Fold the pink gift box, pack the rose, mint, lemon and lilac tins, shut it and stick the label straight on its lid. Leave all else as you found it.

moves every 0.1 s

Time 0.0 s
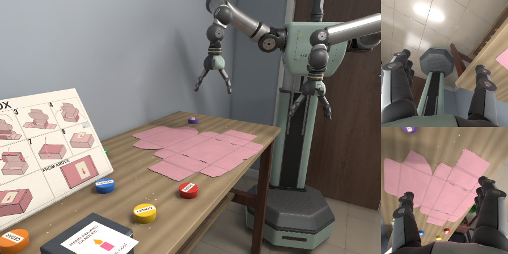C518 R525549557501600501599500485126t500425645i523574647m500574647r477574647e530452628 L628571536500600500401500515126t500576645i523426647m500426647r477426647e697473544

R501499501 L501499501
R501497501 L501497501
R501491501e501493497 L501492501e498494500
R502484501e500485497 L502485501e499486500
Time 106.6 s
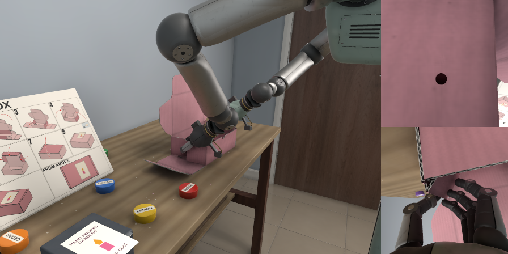C518 R529581528438567541437488423009t500486643i523529646m500512646r477499644e629508558 L493594488443566548442508419000t500506641i523489646m500492645r477494644e492496402

R501505499t500509497i500497500m500487496r500496499
Rt500510497i500497500
Ri500497499m500487495r500497499
Rt500511496i500497500m500486495
R500505498t500512495i500497499m500487495r500497499
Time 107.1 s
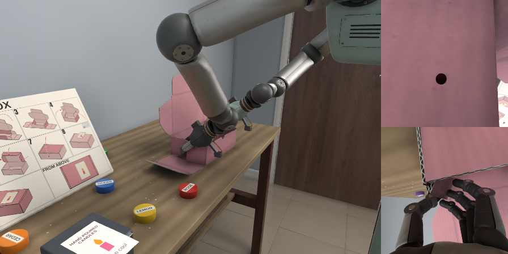C518 R529582529438567541437488423005t500488643i523524645m500511646r477494642e629508558 L493594488443566548442508419000t500506641i523489646m500492645r477495644e492496402

R500507498501498499500t500513495i500497500m500486495
R500510499502497498500t500509497i500500501m500488496r500500501
R500513499503497497500t500505499i500503501m500490497r500503502
R500515499503497496500i500505501m500492498r500504503
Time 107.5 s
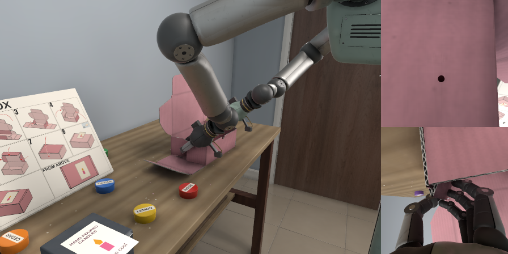C518 R529582529437566541439490422005t500488643i523522645m500511646r477493642e628508558 L493594488443566548442508419000t500506641i523489646m500492645r477494644e493496402

R501516499503496496500t500504499m500493499r500504503
R501517500503496496500t500503499i500504500m500494499r500506503 L503513499
R501518500503496496500t500503499r500507504
R502519500503496495500t500502499i500503500m500495499
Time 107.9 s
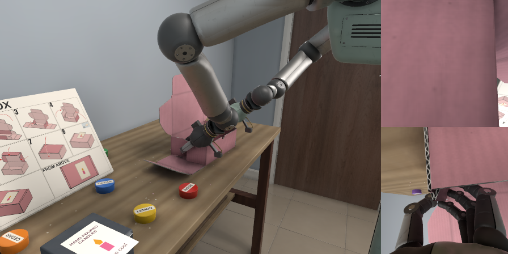C518 R529583528437565542442496418008t500486644i523527646m500511647r477490640e626507558 L493594488443566548442508419000t500506641i523489646m500492645r477494644e493496402

R502520500502496495500r500509505
R503520500502497495500t500503500r500510506
R504520501t500503500
R504521501
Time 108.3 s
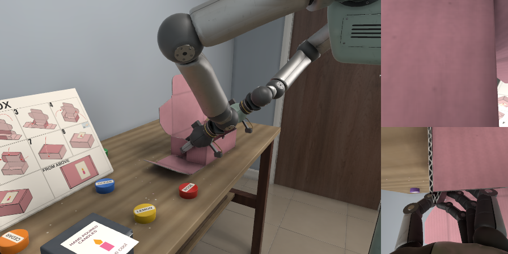C518 R528584528437565542445500416009t500484645i523529646m500511646r477488638e625506558 L493594488443566548442509419000t500506641i523489646m500492645r477494644e493496402

hold
hold
R505519501500498496500t500507498i500499501m500494499r500511508
R504515501501497495500t500516493i500494500m500489497r500507506 L503514499
